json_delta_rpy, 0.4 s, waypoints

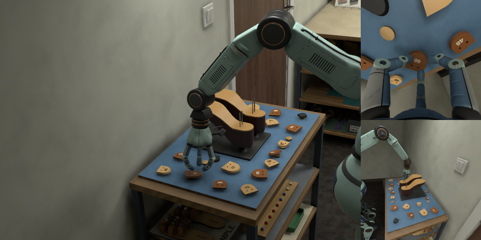R 537 147 54, 0 18 -98, -42 89 17, 35, tips 0 -27 145, 21 12 144, -22 12 144. Base. Camera -193 1382 1001, 48 -75 -47, -86 -50 -7

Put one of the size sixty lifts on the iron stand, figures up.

{"arm": {"position": {"x": -3.7, "y": -3.8, "z": -13.8}, "rotation": {"roll": 1.9, "pitch": -0.7, "yaw": 4.3}, "grip": 0.33, "thumb": {"thumb_x": 0.0, "thumb_y": -5.0, "thumb_z": 2.0}, "index": {"index_x": 7.0, "index_y": 4.0, "index_z": 3.0}, "middle": {"middle_x": -6.0, "middle_y": 4.0, "middle_z": 3.0}}, "base": {"forward": -0.1, "left": 0.1, "turn_left": 0.0}}
